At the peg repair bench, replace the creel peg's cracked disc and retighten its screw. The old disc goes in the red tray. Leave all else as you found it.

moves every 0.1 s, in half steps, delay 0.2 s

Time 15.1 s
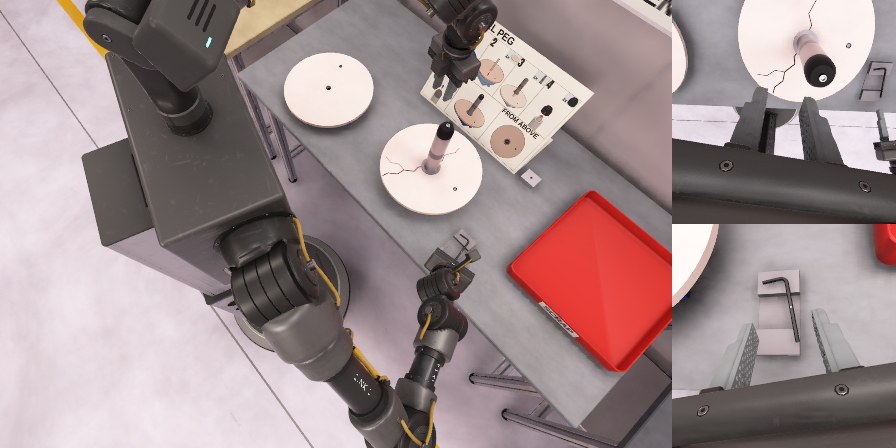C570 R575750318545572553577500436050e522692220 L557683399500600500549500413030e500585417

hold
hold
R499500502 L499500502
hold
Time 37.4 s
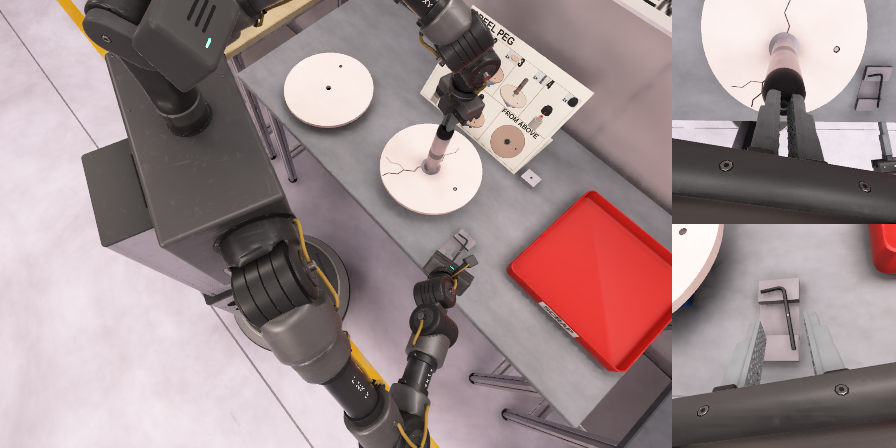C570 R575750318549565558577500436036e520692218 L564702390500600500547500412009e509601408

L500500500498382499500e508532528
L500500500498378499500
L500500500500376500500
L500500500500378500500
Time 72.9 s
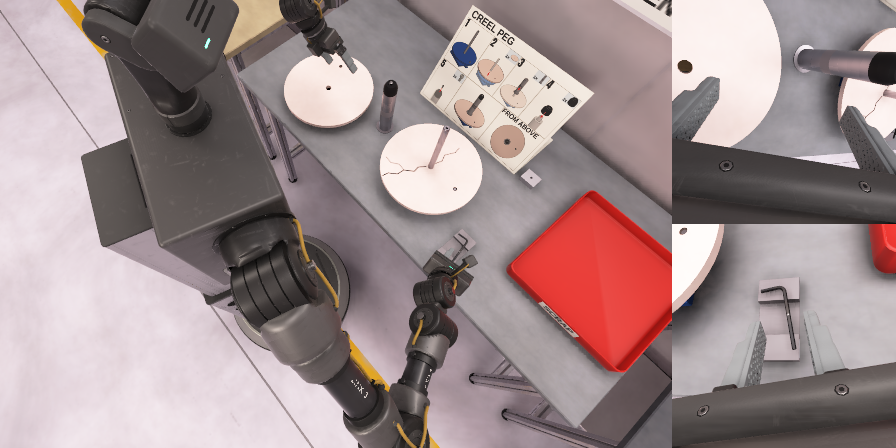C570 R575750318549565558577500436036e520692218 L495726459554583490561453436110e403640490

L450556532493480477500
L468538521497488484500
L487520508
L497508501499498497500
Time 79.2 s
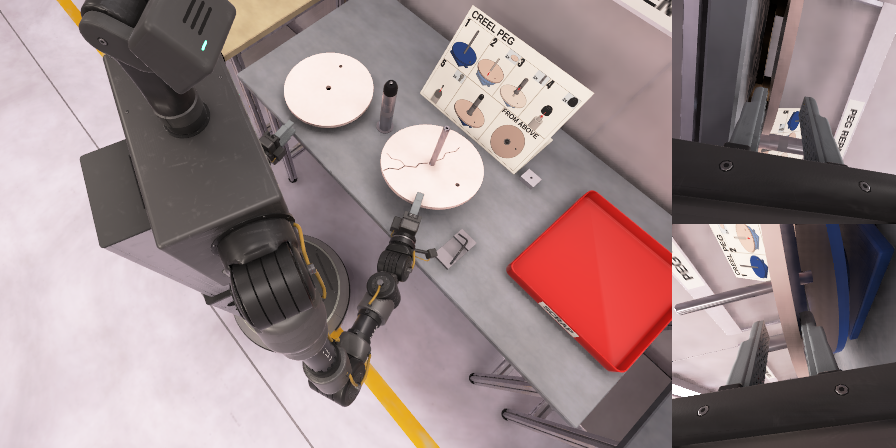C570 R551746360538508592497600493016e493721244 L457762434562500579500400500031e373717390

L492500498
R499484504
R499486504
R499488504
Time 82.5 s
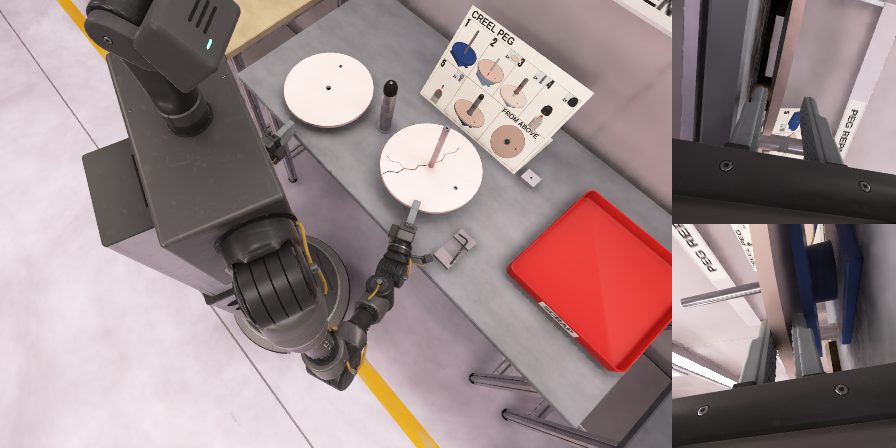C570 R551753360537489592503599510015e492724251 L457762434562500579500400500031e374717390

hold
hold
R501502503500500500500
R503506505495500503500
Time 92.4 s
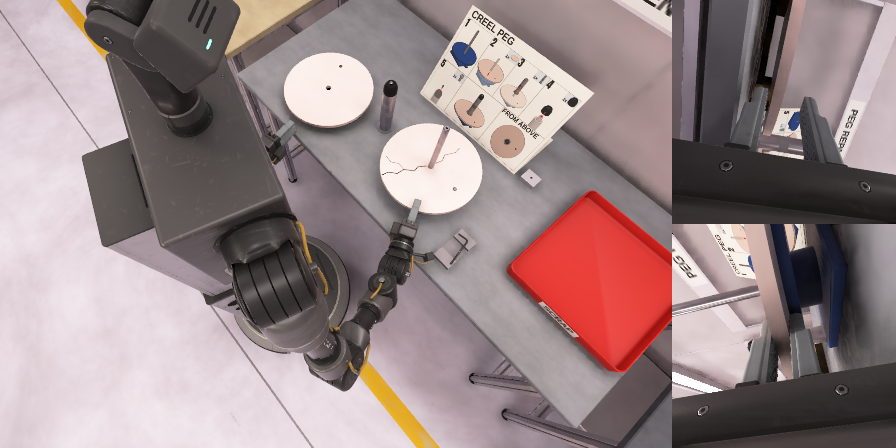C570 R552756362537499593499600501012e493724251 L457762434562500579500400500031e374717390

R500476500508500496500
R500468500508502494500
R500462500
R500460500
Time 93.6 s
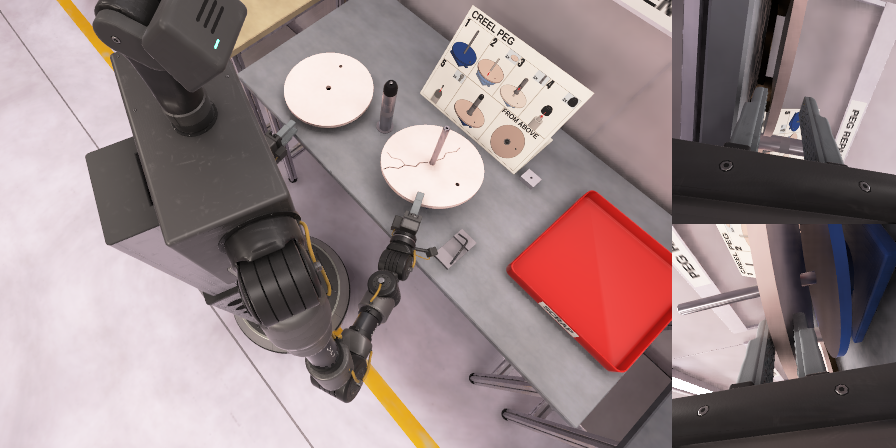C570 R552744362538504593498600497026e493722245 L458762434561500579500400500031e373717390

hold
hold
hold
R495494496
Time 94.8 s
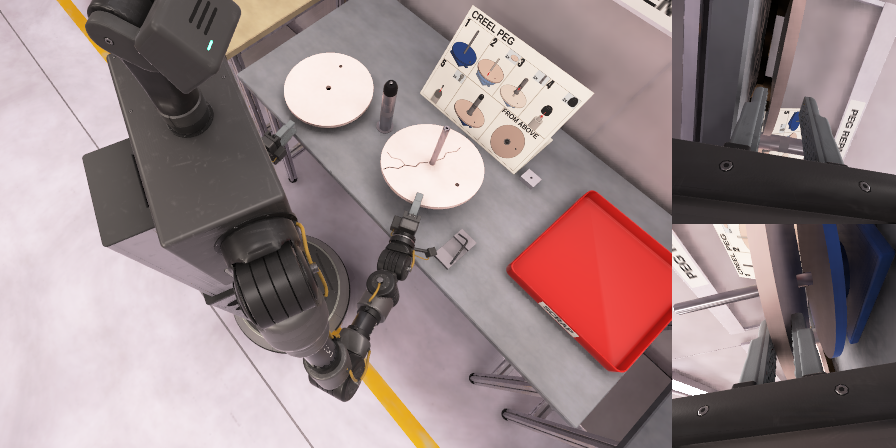C570 R552746362538504592499600496015e493723246 L457762434562500579500400500031e373717390

R498500499507498498500
R496504499511498497500
R496504499515498494500
R496504499516498495500 L498498499
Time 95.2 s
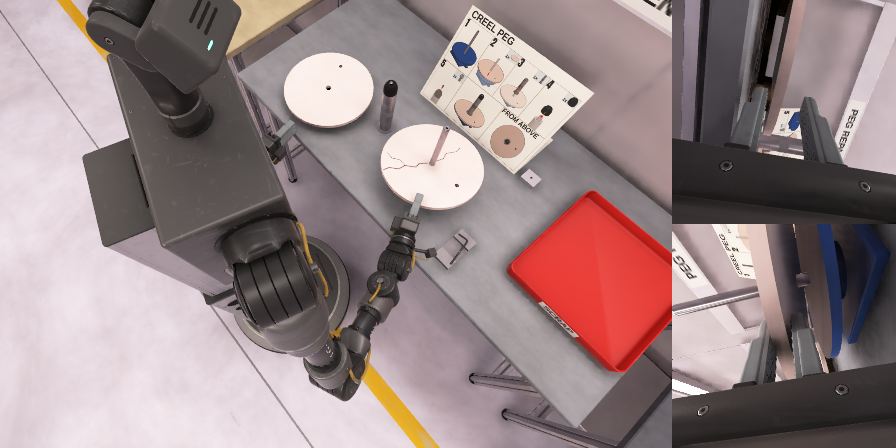C570 R552747362538502592499600498015e493723247 L457762434562500579500400500031e373717390

R496504499516498495500
R494504498516498495500
R494506498516498495500
R494506498516498495500
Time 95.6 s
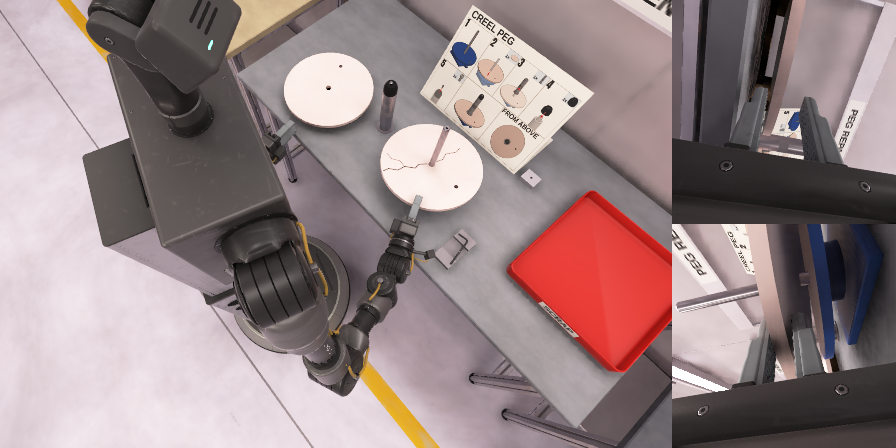C570 R552750361537495593502600505016e492724249 L457762434562500579500400500031e373717390

R496504499515498494500
R496500499512498495500
R496500499
R496504499
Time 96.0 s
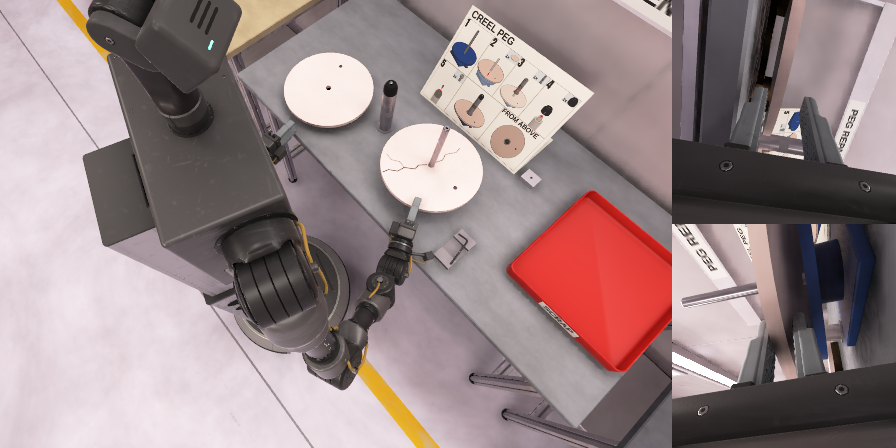C570 R551751361537488592504599511017e492725252 L457762434562500579500400500031e373717390

R496506499
hold
hold
R498500499
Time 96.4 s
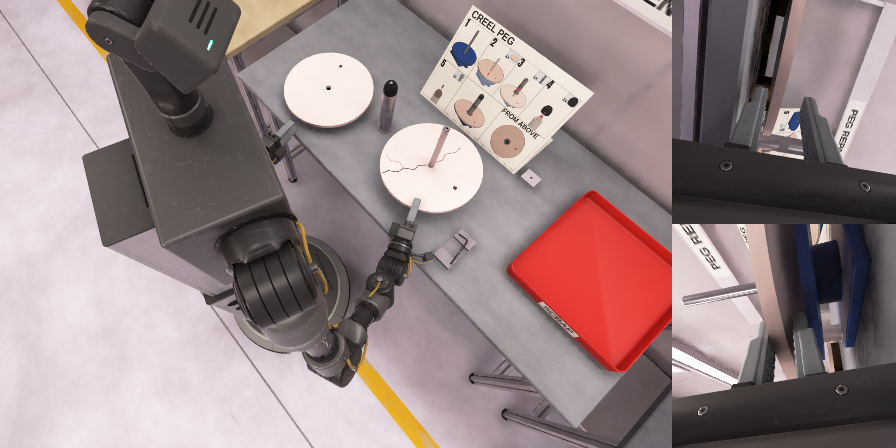C570 R551753361537486592506599512017e492725253 L457762434562500579500400500031e373717390

hold
hold
R496498499506498502521
hold
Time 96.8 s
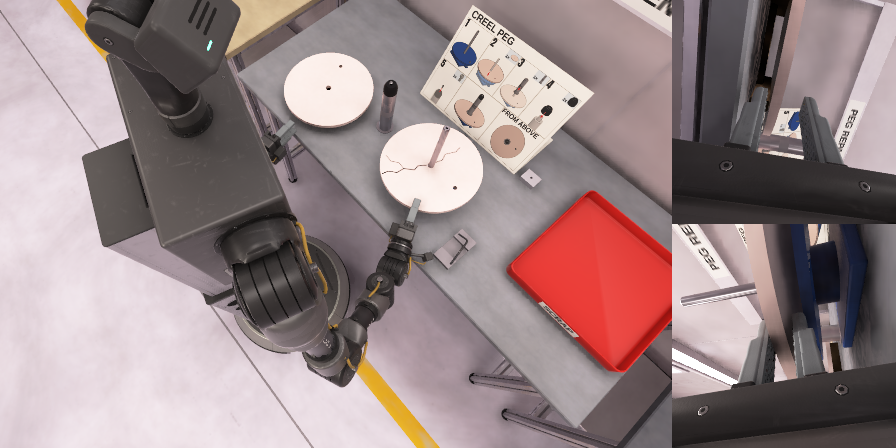C570 R551753361537487592505599512017e492725253 L457762434562500579500400500031e373717390

hold
hold
hold
hold
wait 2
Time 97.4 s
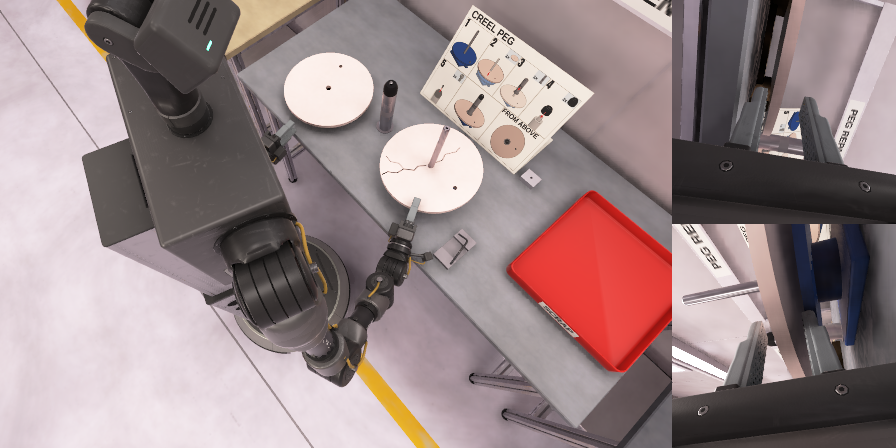C570 R551753361537485592505599514038e492725253 L457762434562500579500400500031e373717390

R502504501500500500500
R502506501496500501500
R504508499492500504500
R506510500488500505500
R506510502485500506500
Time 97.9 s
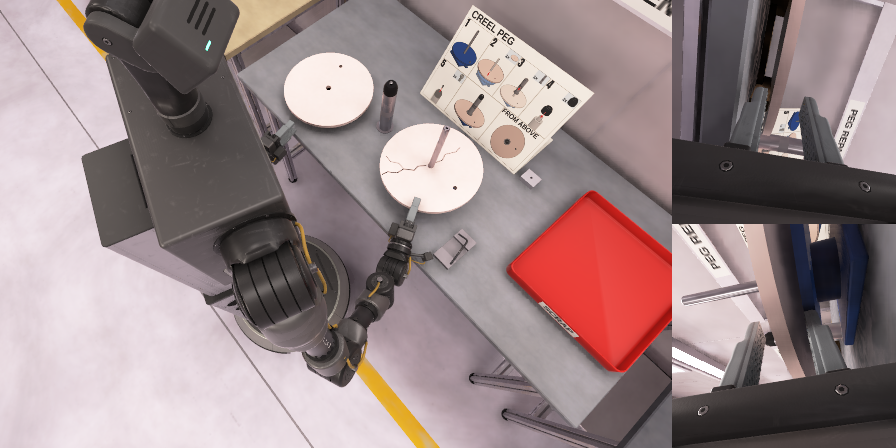C570 R551753361537488592504599511038e492725253 L457762434562500579500400500031e373717390

R504508501488500505500
R502504501492500504500
hold
hold
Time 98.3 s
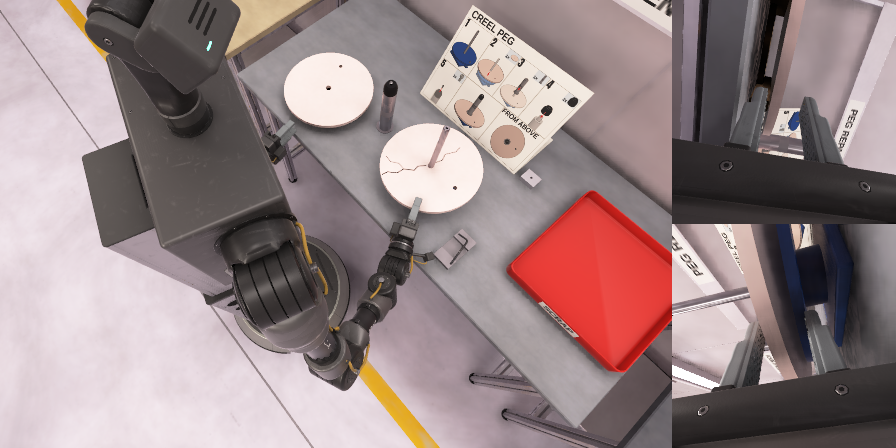C570 R552755361537497593500600503038e493724251 L457762434562500579500400500031e373717390

R501500498
hold
R500500500500500500462
hold
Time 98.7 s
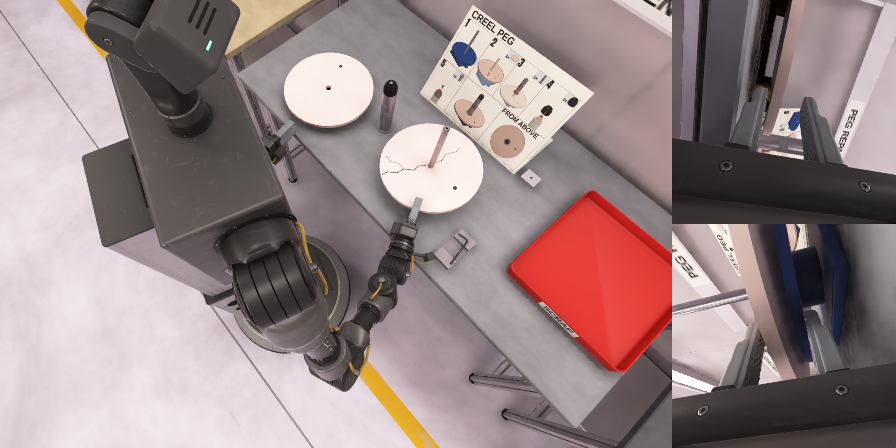C570 R552755361537498593499600502038e493724251 L457762434562500579500400500031e373717390

hold
hold
hold
hold
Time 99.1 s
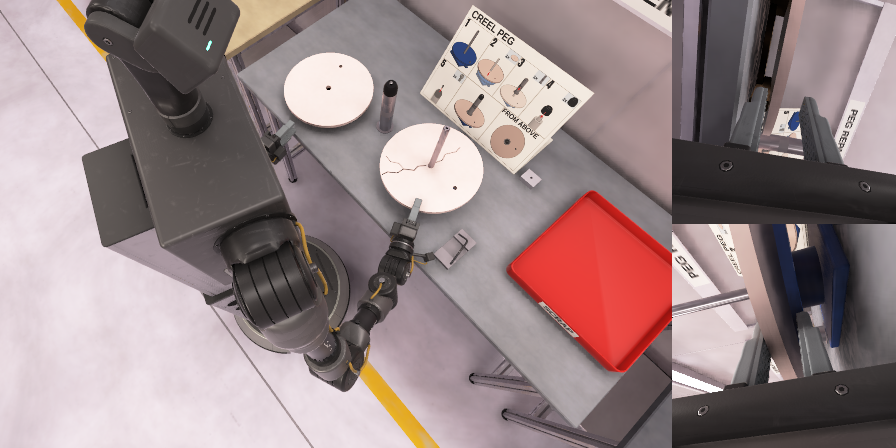C570 R552755361537498593500600502013e493724251 L457762434562500579500400500031e373717390

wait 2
R500502500
R500498500
R500494500502500501500
R500490500
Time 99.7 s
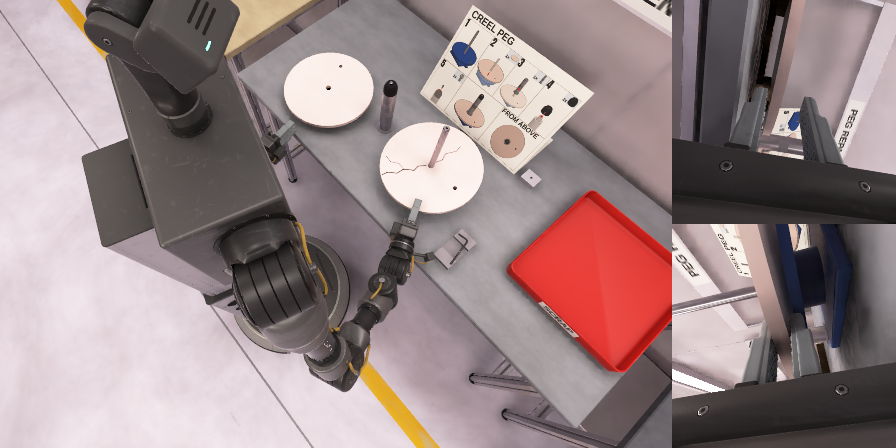C570 R552755361537498593500600502013e493724251 L457762434562500579500400500031e373717390

R500488500504500499500
R500484500
R500484500
R501488498
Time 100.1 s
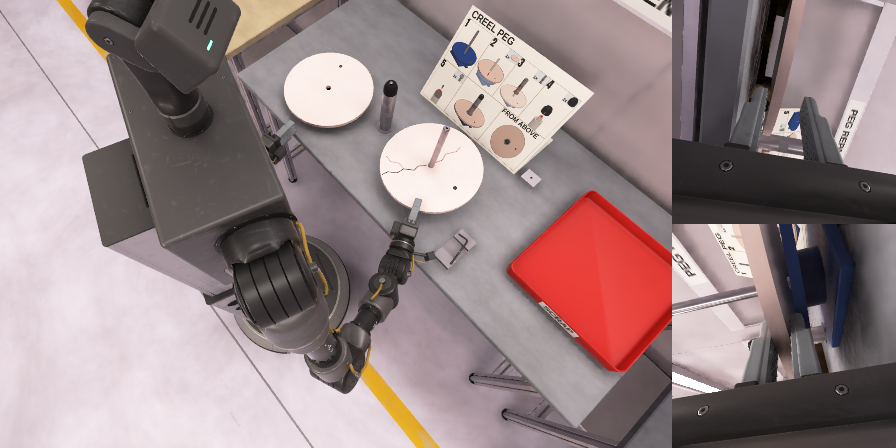C570 R552754362536500593501600500013e494724249 L457762434562500579500400500031e373717390

hold
hold
hold
R500494500505500497500
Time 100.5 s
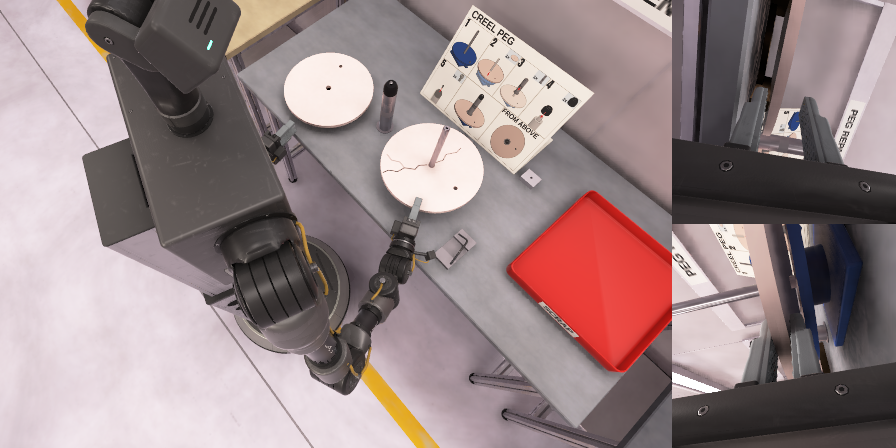C570 R552753362536500593500600500013e494724249 L457762434562500579500400500031e373717390

R500494500503500499500
R499494497500502500500
R499496497501502503500
R501496498502500501514
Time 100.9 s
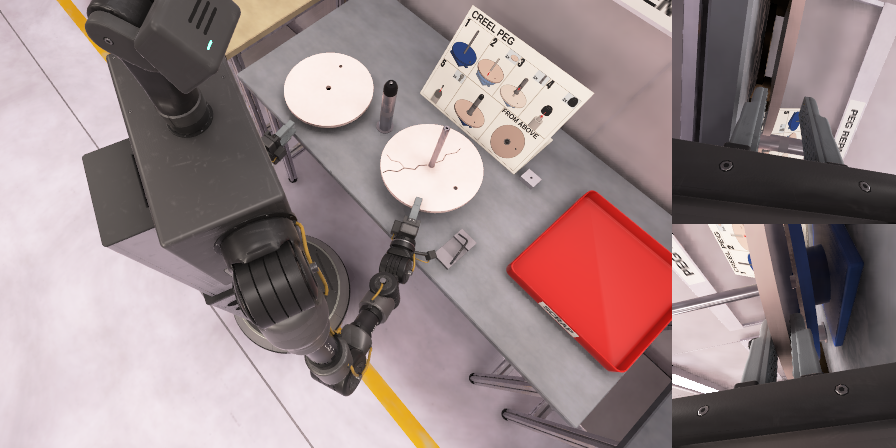C570 R552752362536502593500600498013e494723248 L457762434562500579500400500031e373717390

R501494498502500501505
R500492500
R498496499
hold
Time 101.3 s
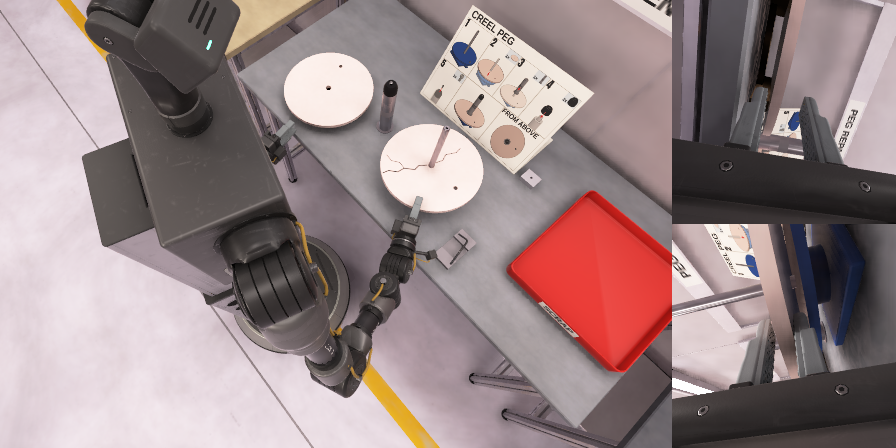C570 R552752361536504593499600497018e494723248 L457762434562500579500400500031e373717390

R501500504
R503498509
R507498517
R509498524
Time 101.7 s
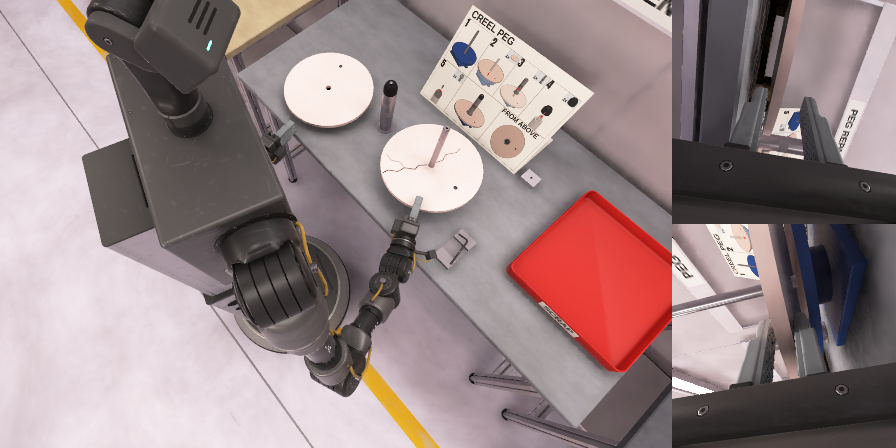C570 R552752362537503593499600497018e494724249 L457762434562500579500400500031e373717390

R511498531
R511498531
R510496526
R508496520
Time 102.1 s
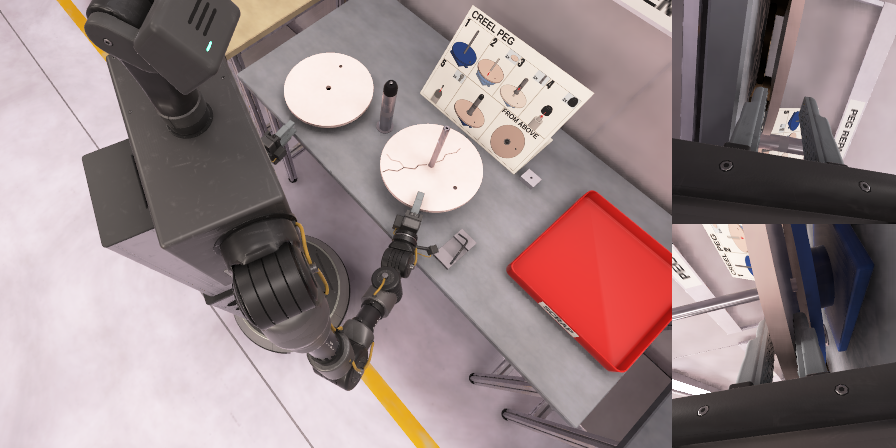C570 R554752367536504593499600497019e496724253 L457762434562500579500400500031e373717390

R505498510
R503500505503502499481
hold
hold
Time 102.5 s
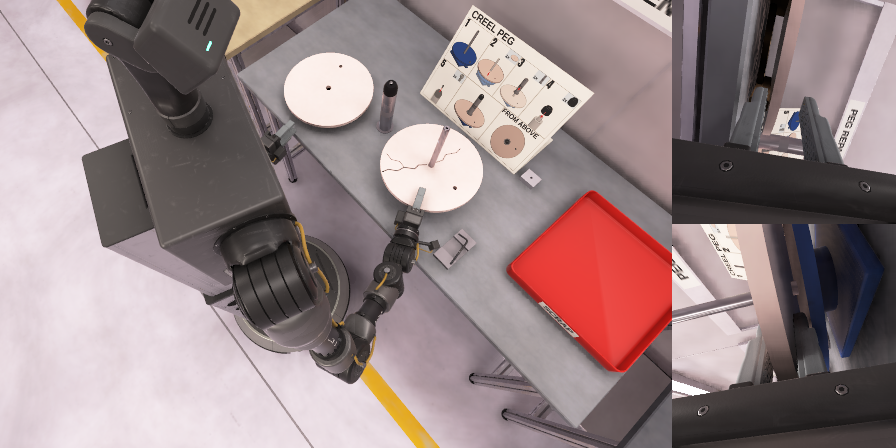C570 R555752369537503593499600497018e496725255 L457762434562500579500400500031e373717390

hold
hold
hold
hold
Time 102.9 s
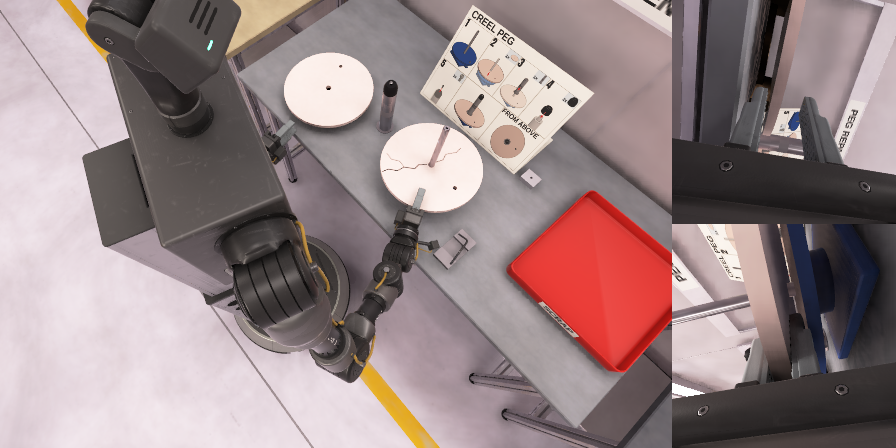C570 R555753369537505593498600496012e496725255 L457762434562500579500400500031e373717390

R500494500508500496500
R500494500510500495500
R499494502512500495500
R499492502512500495500
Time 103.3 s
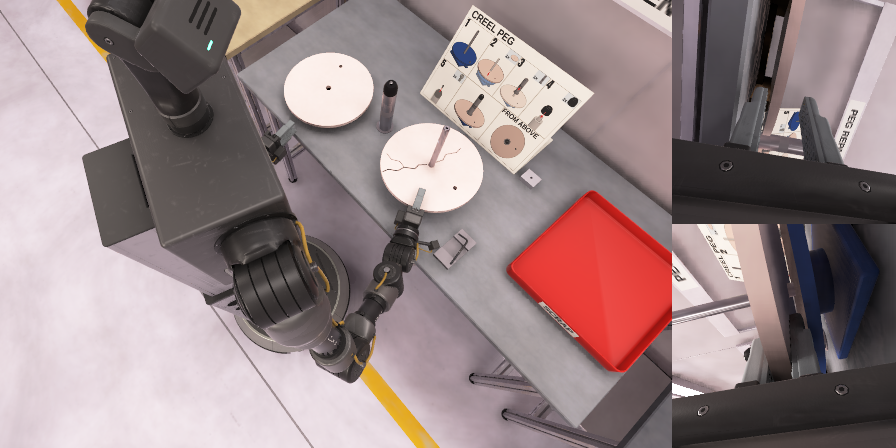C570 R555753369537503593499600497012e496725255 L457762434562500579500400500031e373717390

R500488500512500495500
R500478500
R498470499e504500493
R498466499508500496500
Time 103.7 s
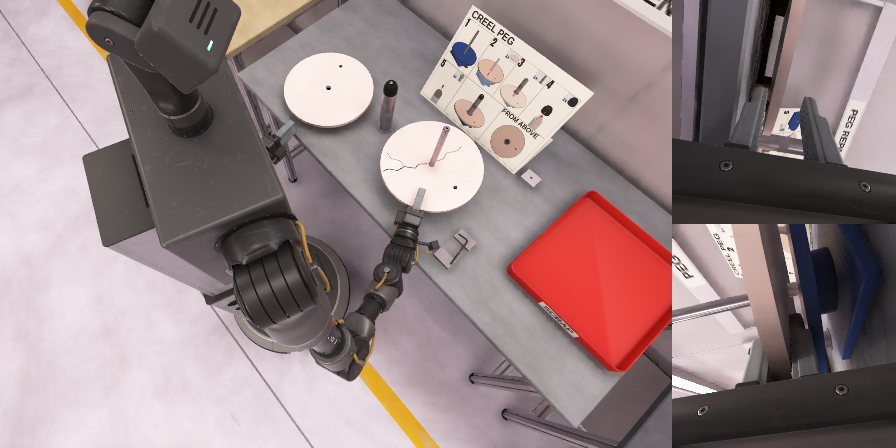C570 R555752369537500593500600500012e496725256 L457762434562500579500400500031e373717390

R497468501
R500472500
R500478500
R498486499509500497500
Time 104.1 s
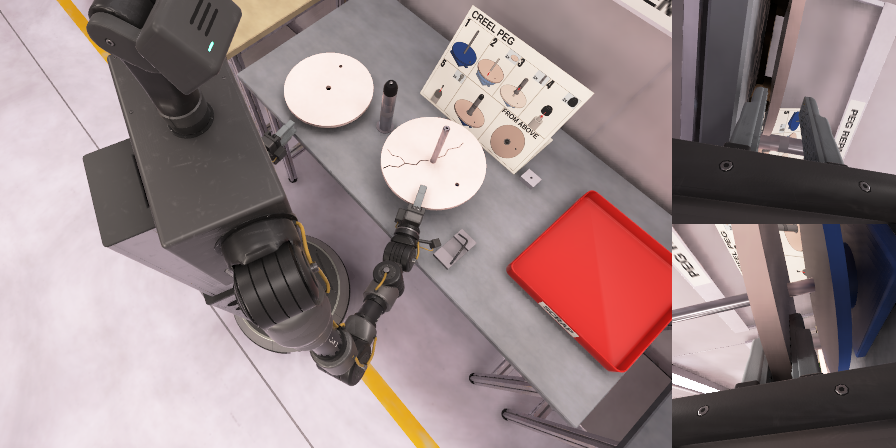C570 R555747369537500593500600500012e497724253 L457762434562500579500400500031e373717390

R498492499512500495500
hold
hold
R500486500
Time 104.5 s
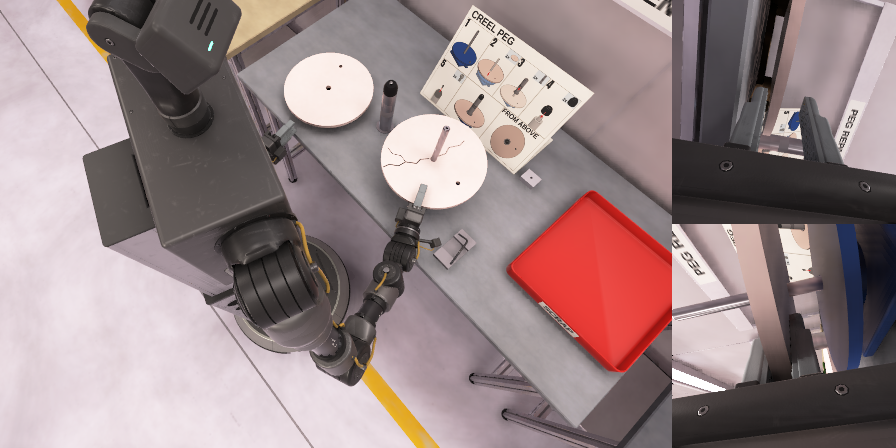C570 R555746369537497593501600503012e497725254 L457762434562500579500400500031e373717390

R498476499
R498458499508500496500
R498446499509500497500
R498436499
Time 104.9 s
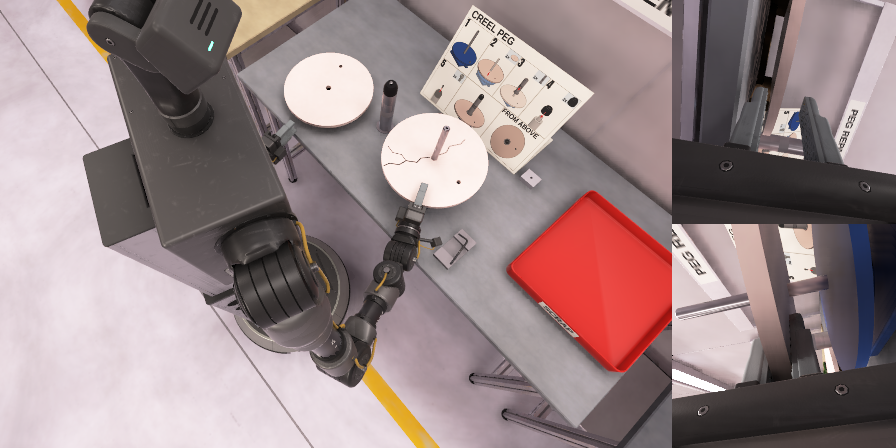C570 R555742369537498593501600502012e497724252 L457762434562500579500400500031e373717390

R498434499
R498432499
R498432499
R498432499
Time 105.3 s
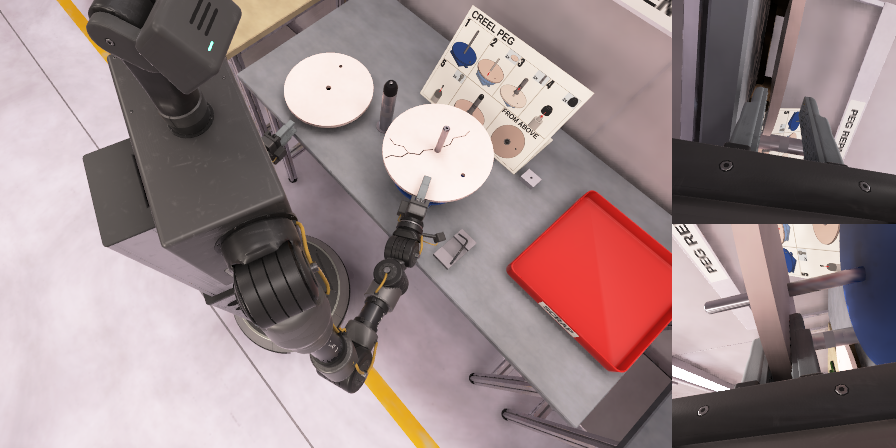C570 R555730369537497593501600503012e498723249 L457762434562500579500400500031e373717390

R498430499e518490489
R498432499e520490490
R499434497e516492495
R498432499e513496498
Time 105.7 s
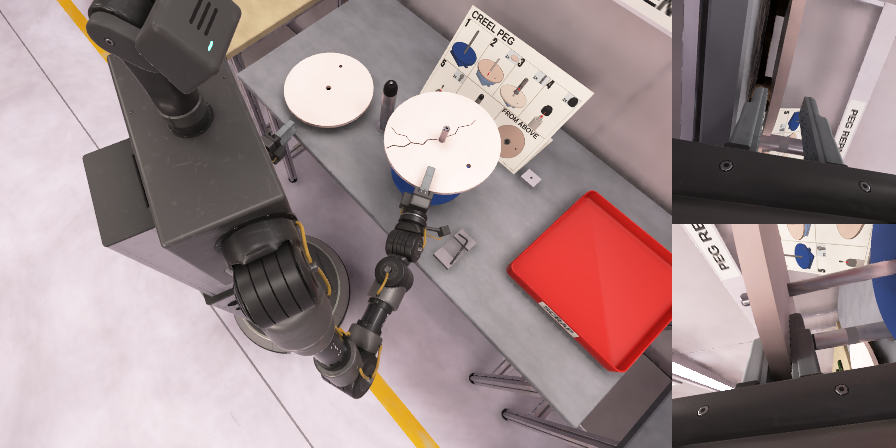C570 R555717368537497593501600503012e501721247 L457762434562500579500400500031e373717390

R499428497e515494501
R497434497e514496502
R497440497e514496502
R496454499e510498503
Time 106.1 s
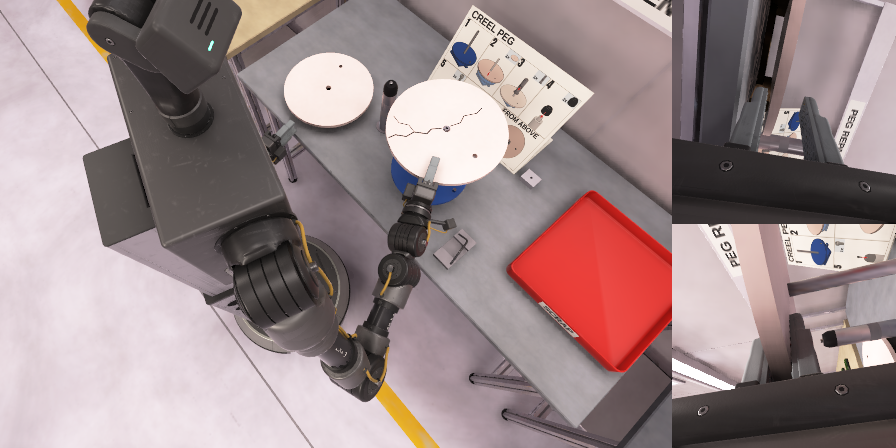C570 R555704368537497593501600503012e506719246 L457762434562500579500400500031e373717390

R498468499e504498506
Re499502504
Re496502505
Re492504504
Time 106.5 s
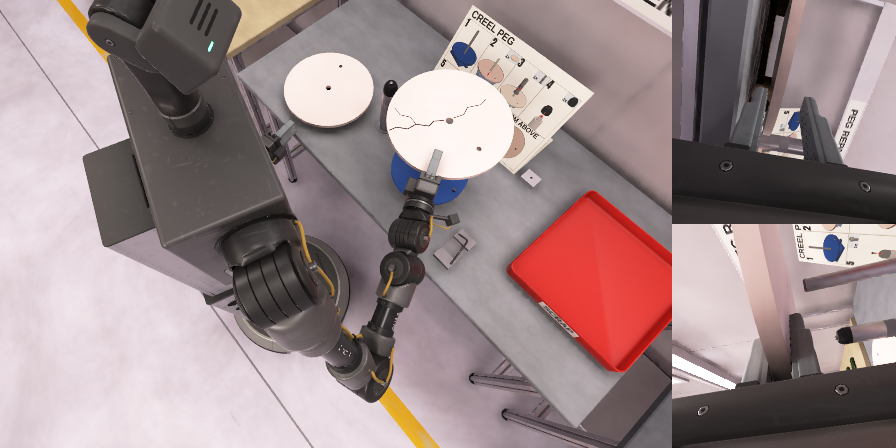C570 R555698368537496593501600504012e508718246 L457762434562500579500400500031e373717390

hold
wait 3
R496494499
hold
hold
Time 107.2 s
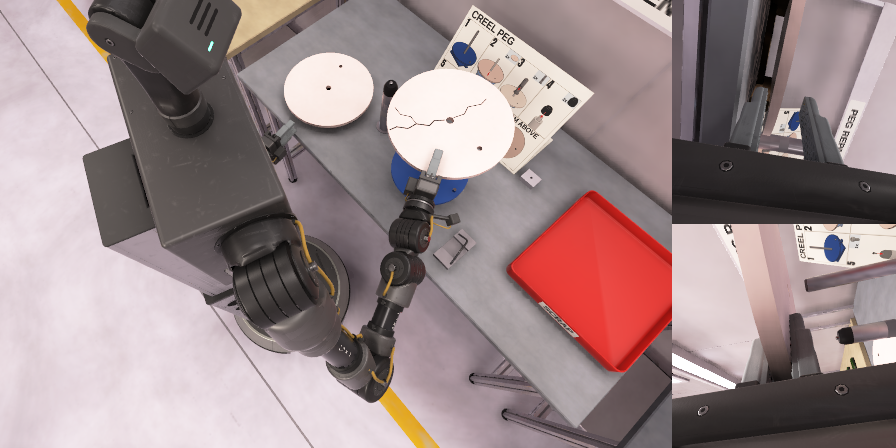C570 R555698368537496593501600504012e508718246 L457762434562500579500400500031e373717390

hold
R511492487508504496500
R527492469507508498500
R551494441505516497500
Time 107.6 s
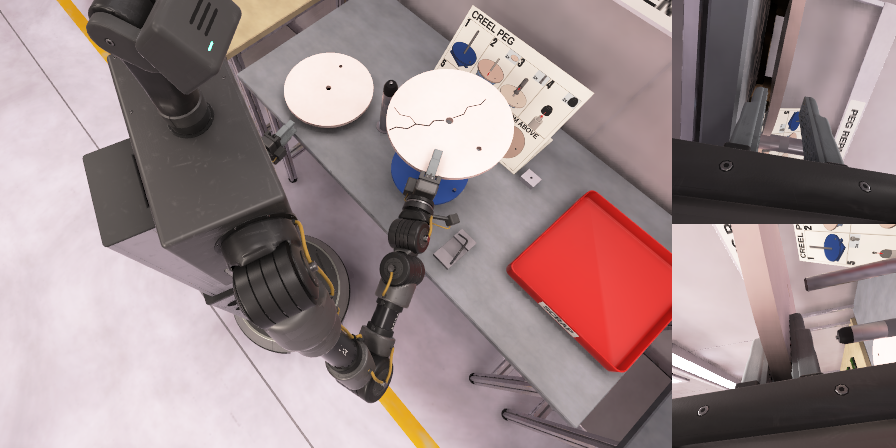C570 R555698368537496593501600504012e508718246 L457762434562500579500400500031e373717390

R568496419505522497500
R581494404505526497500
R582494403504526499500
R587496402504528499500
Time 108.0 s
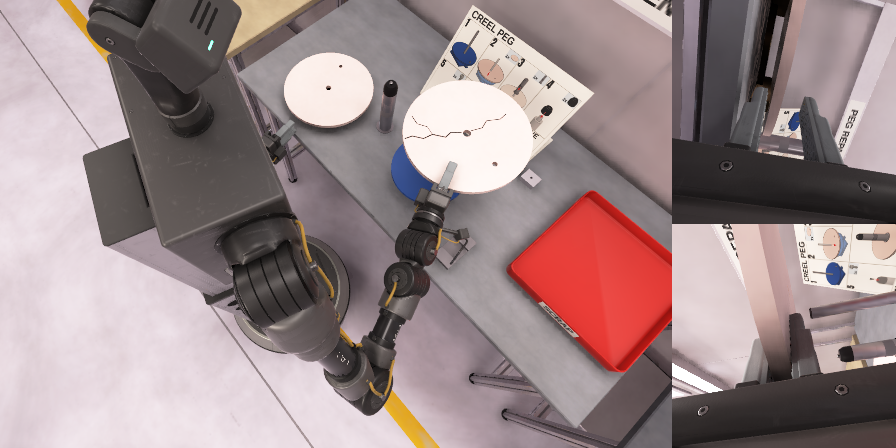C570 R567698354548496587502600504012e506715236 L457762434562500579500400500031e373717390

R587500408504528499500
R592510418503528499500
R598522431501528503500
R606538444498528506500
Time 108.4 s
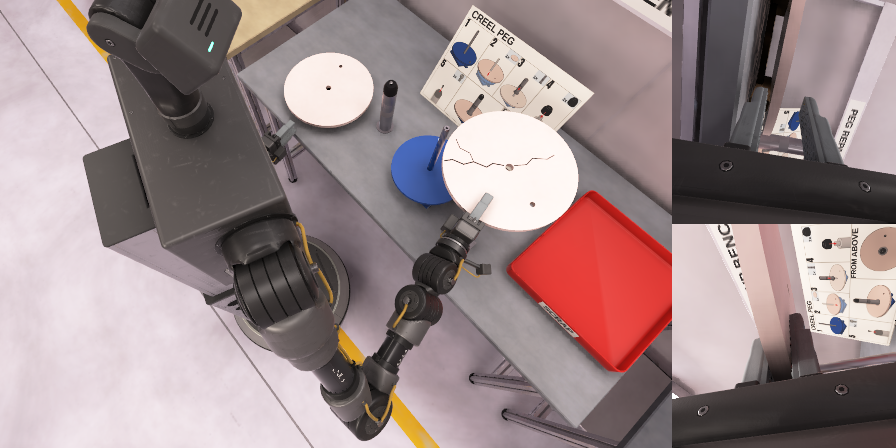C570 R585699334565498576500600502012e506711229 L457762434562500579500400500031e373717390

R610546454498530508500
R610550458498530508500
R608550459498530508500
R606550459498530508500e543502550
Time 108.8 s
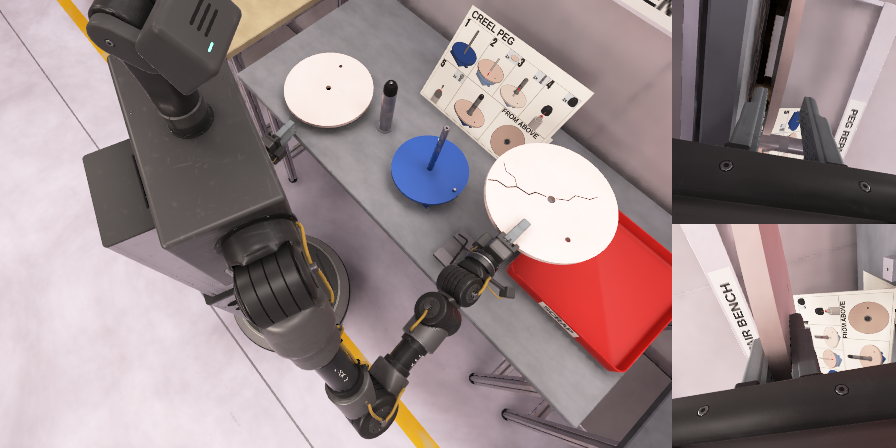C570 R608708323580507560492600499012e511712235 L457762434562500579500400500031e373717390

R606552459495530509500e548498553
R606550459495528509500e549498562
R606550459496528507500e551498571
R602548459496528505500e554492574
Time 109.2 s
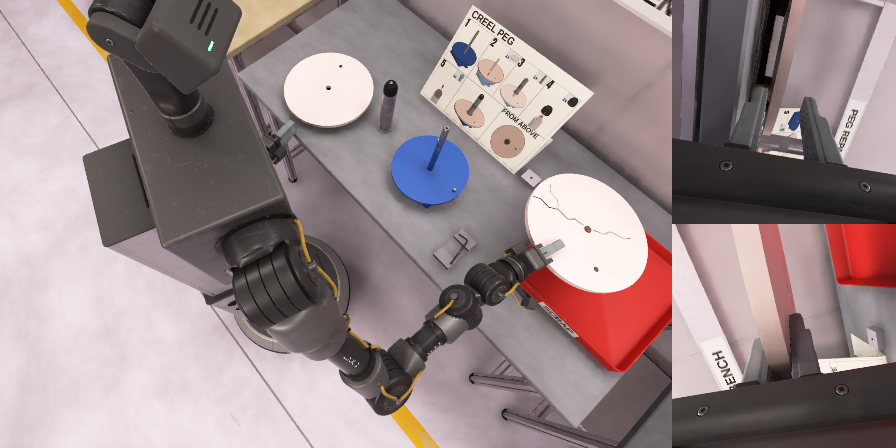C570 R631721314590519540481598496012e521712246 L457762434562500579500400500031e373717390

R594544463496526507500e558484575
R569530474497520503500e546482559
R544514483498514499500e533486542
R517502493e514496521
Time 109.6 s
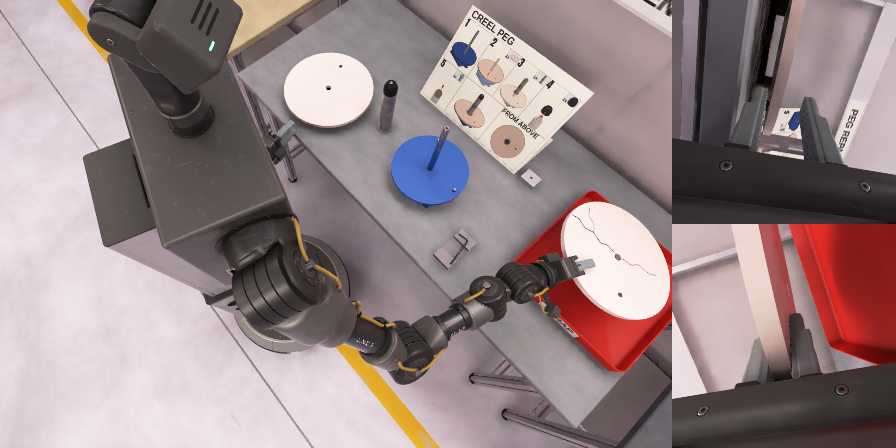C570 R652732305593529521471596497012e532709261 L457762434562500579500400500031e373717390

Re504500508
hold
hold
R497492501499500491500
